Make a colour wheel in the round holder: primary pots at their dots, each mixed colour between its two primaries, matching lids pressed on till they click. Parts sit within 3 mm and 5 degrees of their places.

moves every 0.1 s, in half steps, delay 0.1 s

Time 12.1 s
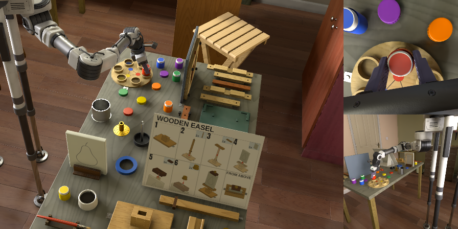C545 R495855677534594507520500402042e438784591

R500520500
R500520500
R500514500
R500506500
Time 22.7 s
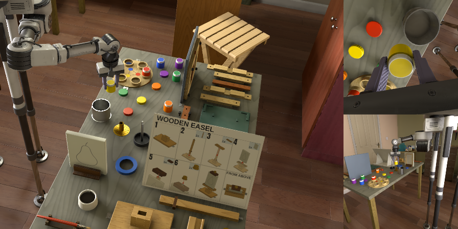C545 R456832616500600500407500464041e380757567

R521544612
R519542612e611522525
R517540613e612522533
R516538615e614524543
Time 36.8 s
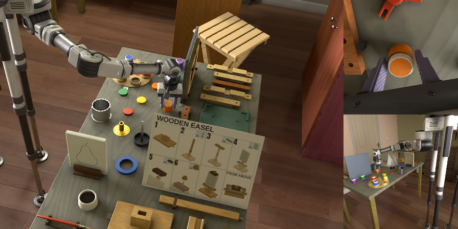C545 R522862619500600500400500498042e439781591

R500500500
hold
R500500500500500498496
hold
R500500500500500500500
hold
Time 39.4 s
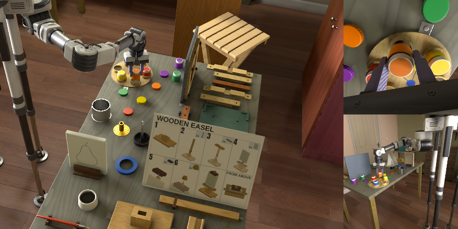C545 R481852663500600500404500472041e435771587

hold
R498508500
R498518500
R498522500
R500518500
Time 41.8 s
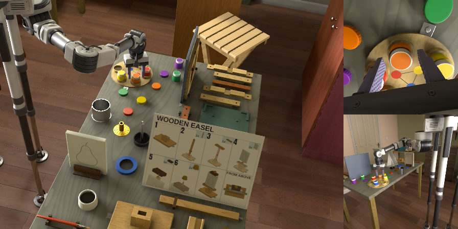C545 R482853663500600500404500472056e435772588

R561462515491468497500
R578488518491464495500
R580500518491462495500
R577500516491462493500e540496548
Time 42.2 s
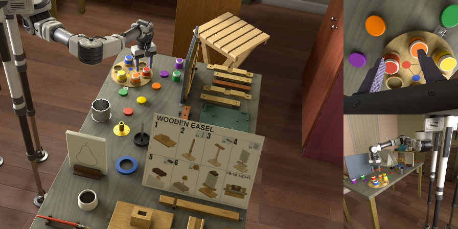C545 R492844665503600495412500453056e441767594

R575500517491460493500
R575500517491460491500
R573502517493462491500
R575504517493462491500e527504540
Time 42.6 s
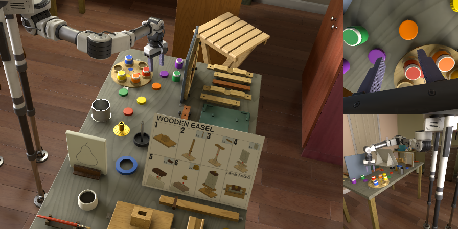C545 R508844668509599490428500431056e448767603

R580508518493460491500e527504544
R582514520495462491500
R582522520495466491500
R567530516497474492500
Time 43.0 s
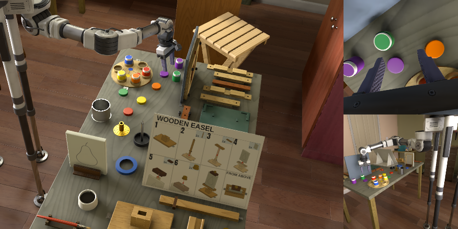C545 R523846672517598489449500414056e454769612

R542532512499486494500
R517526503
R504512501500498498500
hold
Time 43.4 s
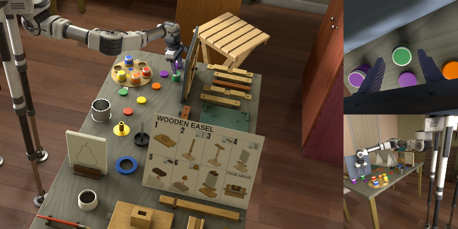C545 R533852675522597490459500409056e457774618

hold
hold
R502512498
R502524498e500506502
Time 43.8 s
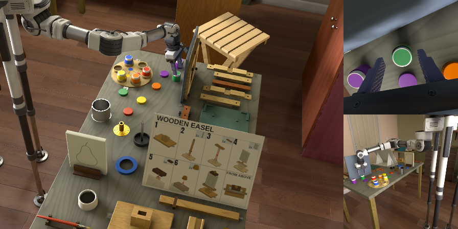C545 R533852675522597490460500408056e457775618

R500538498
R500540500
R500538500
R500528502500502500481
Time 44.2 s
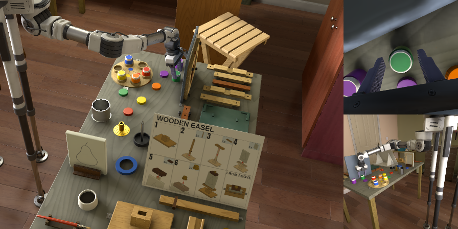C545 R533859674522597490460500408056e457777619

R500516500
R500508500500500500500
hold
hold
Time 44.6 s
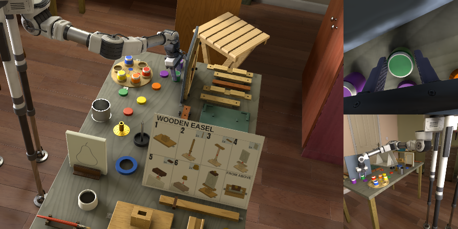C545 R533862674522597490459500409042e457780619

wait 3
R498476500
R492452501e496468488
R466430505500498500500e488448476
R437426510
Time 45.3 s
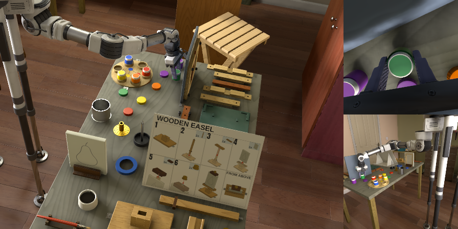C545 R533858674522597490460500409042e457777618

R409442512500496500500
R395458514
R385474514500496502500e471468456
R383480514500496502500e474468466
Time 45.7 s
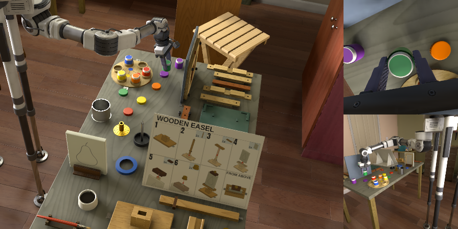C545 R517846677523597491462500408042e452768610

R383486516e475470467
R381494516500496500500e480484477
R381502516e482488478
R381508516500496502500e488494486
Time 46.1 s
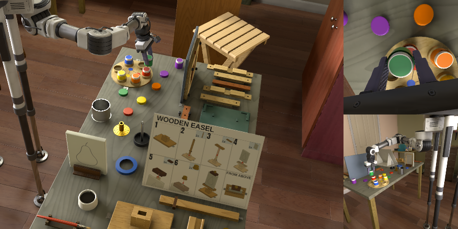C545 R494843679523597491464500407042e447763603

R383514516500496502500e493498491
R387518515500496502500e497502494
R399522514
R417528511500498500500
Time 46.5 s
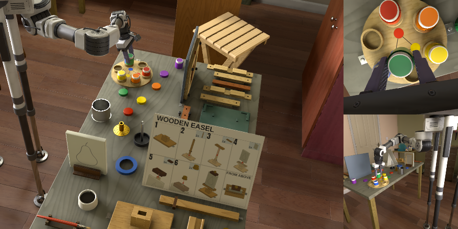C545 R471845682523597492467500406042e445762601

R446530506
R472528504
R490518502
hold
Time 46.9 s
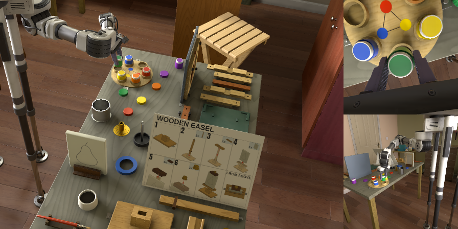C545 R458851684523597492467500405042e447766602

hold
hold
R502508500
R504518499
R502520500
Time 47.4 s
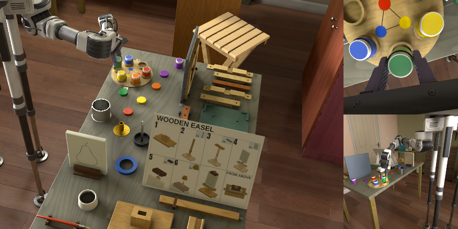C545 R458852684523597492467500405042e447767602

R502518500e505502505
R500518500e505502509
R500520500e505508507
R500520500e502514502
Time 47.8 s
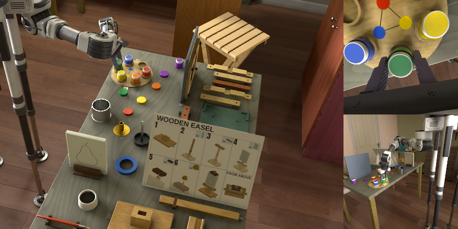C545 R459856684523597492467500405042e448768603

R500512500e500512502
R500506500
hold
hold
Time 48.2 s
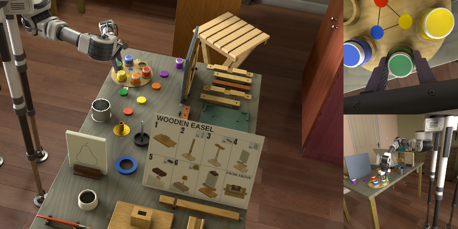C545 R458859684523597492467500405042e448771603

R500502500500500500514
hold
hold
hold
hold
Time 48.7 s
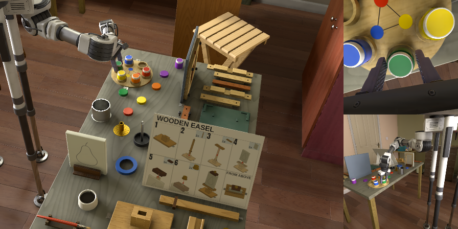C545 R459860684523597492467500405056e448771603

hold
R500496500
R500478500
R502456500
R515440504
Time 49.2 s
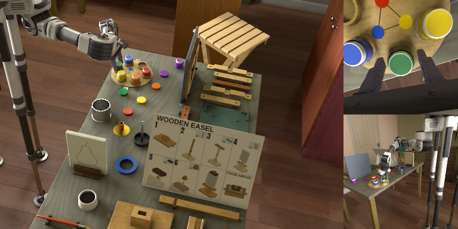C545 R459857684523597492468500405056e448770603

R535440507500500502503e494460499
R569458514e504472512
R594480520501500504500e513490520
R607496524501500504500e523510533
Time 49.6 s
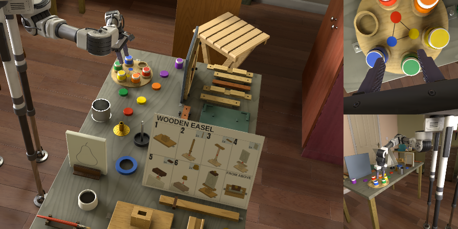C545 R468847686522597493468500405059e447763603

R609500526501500504500e526514536
R609502524503500504500e527518540
R609502524503500504500e524516539
R609502524503500504500e528518548
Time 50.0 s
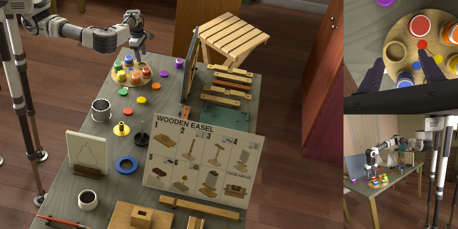C545 R490847691519598493467500405059e452766610

R609502524503500504500e529518554
R609502524503500504500
R609502524
R609500524500498502500
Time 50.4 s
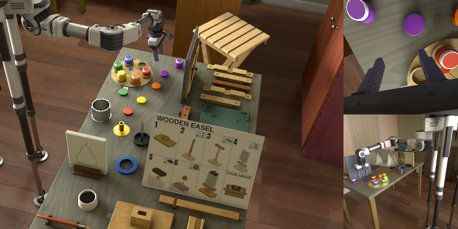C545 R511848695515599495467500405059e458770620

R605502524500500502500e527524581
R594508520502500502500e522518578
R577514516
R554518510500500500500
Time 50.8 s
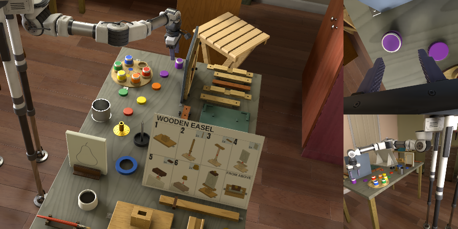C545 R531849700513599496468500405059e463775635

R530522508
R512516502
hold
hold
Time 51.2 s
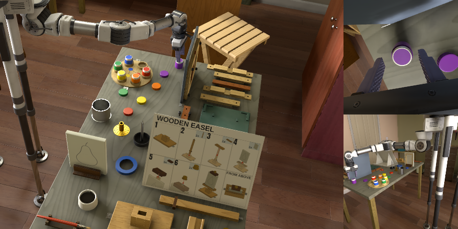C545 R537852701513599495468500405059e464778643

hold
hold
R498512500
R498524500
R498538500
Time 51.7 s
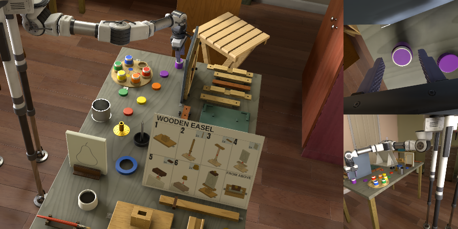C545 R537853701513599495468500405059e464779643

R500540500
R500536500
R500528500500500500479
R500516500
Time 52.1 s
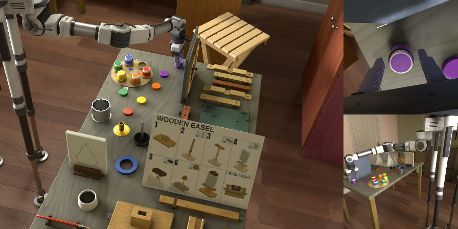C545 R536860701513599495468500405059e464783643

hold
hold
R500500500
hold
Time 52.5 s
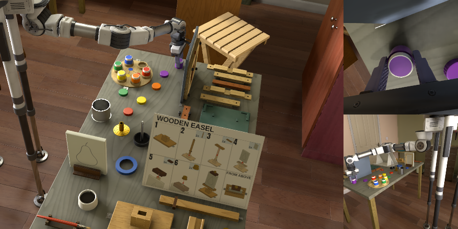C545 R537862701513599495468500405041e464784644

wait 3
R498478500e501484496
R494456499e500466488
R477436495
R452436493
R425456487
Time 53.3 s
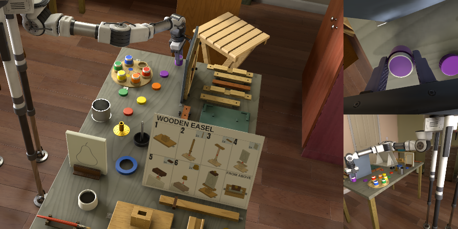C545 R535855701513599495468500405041e464779641

R403478485e480468422
R390492483e476476421
R386494483e475474431
R388494483e474480435
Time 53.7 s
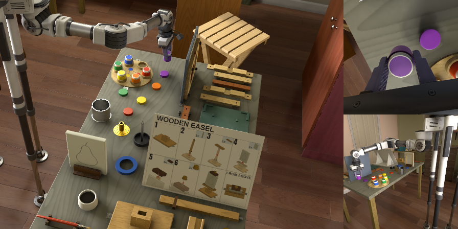C545 R517849698514599495468500405041e460773626

R390496485e475482445
R403500487e479486457
R419508488
R448518492
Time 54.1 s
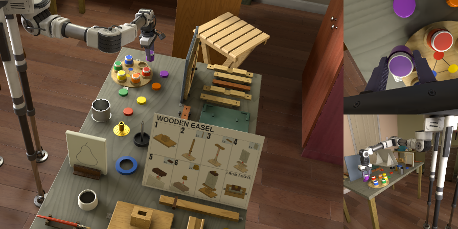C545 R496848695513599495468500405041e455769615

R473524496
R490518500
hold
hold
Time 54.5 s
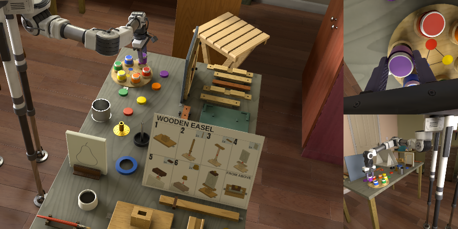C545 R489852694513599495467500405041e454770613

hold
R500510500
R500520500
R500522500
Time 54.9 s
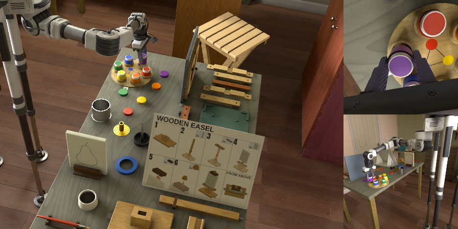C545 R489853694513599495468500405041e454771613

R500518500
R500518500
R500520500
R500518500e500502500
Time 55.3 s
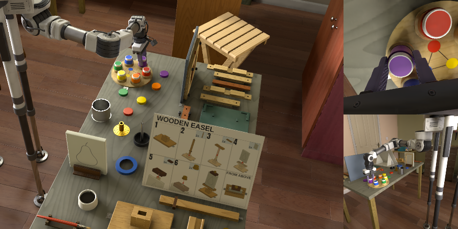C545 R489857694513599495467500405041e455774613

R500514500
hold
hold
hold
hold
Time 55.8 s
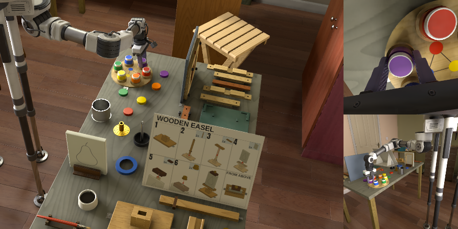C545 R489860694513599495468500405041e455774614

R500500500500498500515
hold
hold
hold
hold
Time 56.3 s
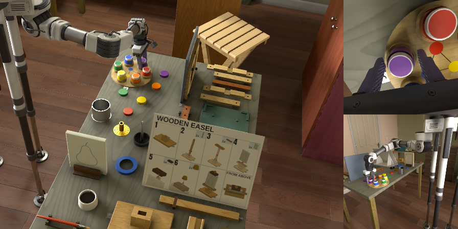C545 R489860694513599495468500405056e455774614

hold
R500486500
R500462500
R499436492
R495422479e482456476
R490434451500502502504e466456451
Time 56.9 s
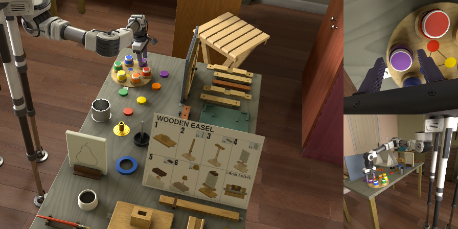C545 R489853693513599496468500405056e454771612

R487466417501500504500e450472429
R483496391501500506500e436490411
R482508381501500506500e427500408
R481512379501500506500e422498415
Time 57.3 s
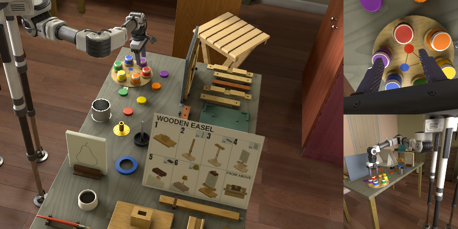C545 R486845679511599496468500405060e445765600

R481512379501500506500e419502421
R481510379501500508500e416500428
R481510379501500508500e415500436
R481514379501500506500e417500446
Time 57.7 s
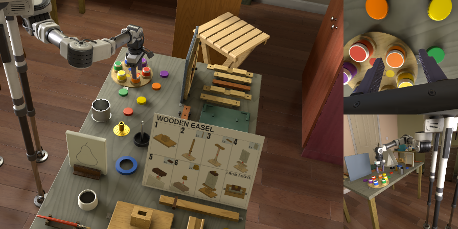C545 R483847655507600498468500405060e429765584

R482516381501502506500e417506450
R482518381501502506500e421506458
R482522381501500506500e426508465
R481532392501500506500e435512472
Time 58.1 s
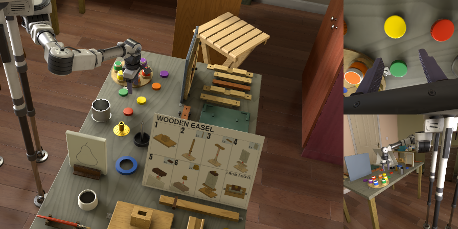C545 R479850631503600499468500405060e412766573

R486538409e450516479
R490542435500500502500
R496540462
R498528484
